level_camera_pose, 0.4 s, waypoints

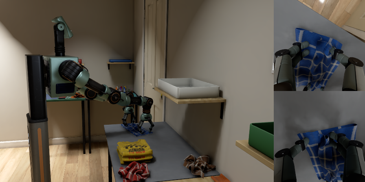R 70 634 1762, -3 100 3, -94 -2 -33, 50, tips 0 -35 145, 12 33 147, -12 33 147. L -58 635 1945, 3 100 -8, 80 3 60, 49, tips 0 33 145, 12 -33 147, -12 -33 147. Base. Camera 1413, 0 18 98, 100 -1 0
R517658690497600503406498467050t500500500i500500500m500500500 L485659736503600492580503560049t500500500i500500500m500500500 B500500500

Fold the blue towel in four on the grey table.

R519659691497600503406498467051t500499500 L487659738503600492580503560051t500502501i500499500m500499500
